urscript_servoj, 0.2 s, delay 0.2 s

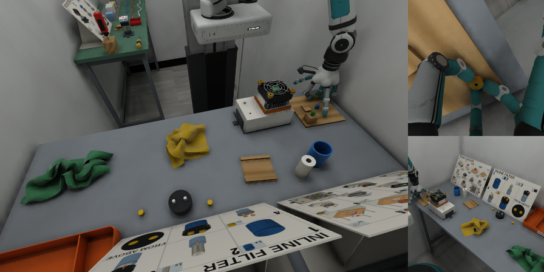R joints -46 47 106 0 27 -45, 410 366 10, 0 0 -100, -2 100 0, 18, tips 0 -17 132, 113 -36 129, 11 14 133, -10 14 133, -113 -36 129. Torso joints 774. Base. Camera 979 -234 578, -64 9 -76, 20 98 -6
servoj([-0.8051, 0.8155, 1.8517, 0.0035, 0.4681, -0.7840])
rq_move(225)
set_thumb([0.000, -0.017, 0.132])
set_index([0.113, -0.036, 0.129])
set_middle([0.011, 0.014, 0.133])
set_ring([-0.010, 0.014, 0.133])
set_little([-0.113, -0.036, 0.129])
set_torso([0.774])
set_base([0.000, 0.000, 0.0000])

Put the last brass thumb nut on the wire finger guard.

servoj([-0.8048, 0.8160, 1.8508, 0.0044, 0.4682, -0.7854])
rq_move(229)
set_thumb([0.000, -0.015, 0.131])
set_index([0.107, -0.035, 0.135])
set_middle([0.009, 0.013, 0.132])
set_ring([-0.010, 0.013, 0.132])
set_little([-0.107, -0.034, 0.134])
set_base([0.000, 0.000, -0.0001])
